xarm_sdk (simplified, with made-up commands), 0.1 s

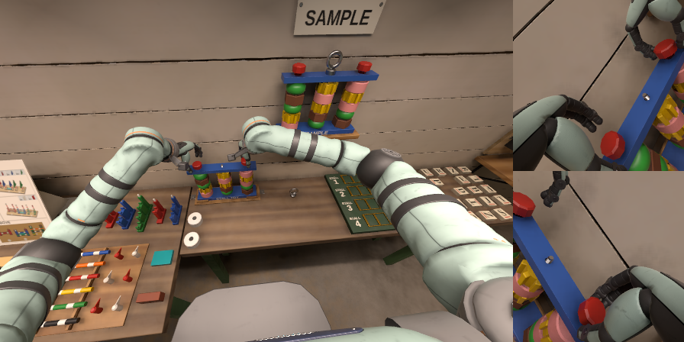R 535 -16 201, 1 0 -100, 97 24 1, 29, tips 11 18 105, 18 61 106, 3 58 106. L 526 159 219, 13 -6 -99, -93 34 -14, 56, tips 13 -5 105, 18 -74 105, 4 -73 105. Base. Head -6 46. Camera 92 -8 633, 67 -7 -74, -10 -99 0
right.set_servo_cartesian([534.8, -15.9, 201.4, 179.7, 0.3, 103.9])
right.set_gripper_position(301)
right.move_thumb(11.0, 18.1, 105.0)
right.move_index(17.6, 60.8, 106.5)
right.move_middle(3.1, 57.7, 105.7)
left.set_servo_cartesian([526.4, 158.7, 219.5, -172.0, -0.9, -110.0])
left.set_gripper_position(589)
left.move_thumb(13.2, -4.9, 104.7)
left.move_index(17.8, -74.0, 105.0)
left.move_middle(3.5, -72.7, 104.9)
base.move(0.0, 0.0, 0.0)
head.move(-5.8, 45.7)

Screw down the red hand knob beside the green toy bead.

right.set_servo_cartesian([534.1, -14.8, 203.0, 179.7, 0.2, 104.0])
right.set_gripper_position(340)
right.move_thumb(11.0, 15.7, 105.0)
right.move_index(17.6, 62.7, 106.5)
right.move_middle(3.1, 59.6, 105.7)
left.set_servo_cartesian([526.0, 166.5, 225.3, -172.0, -5.1, -108.5])
left.set_gripper_position(536)
left.move_thumb(12.2, -6.7, 104.2)
left.move_index(17.8, -70.3, 105.1)
left.move_middle(3.5, -70.8, 105.4)
base.move(0.1, 0.2, 0.0)
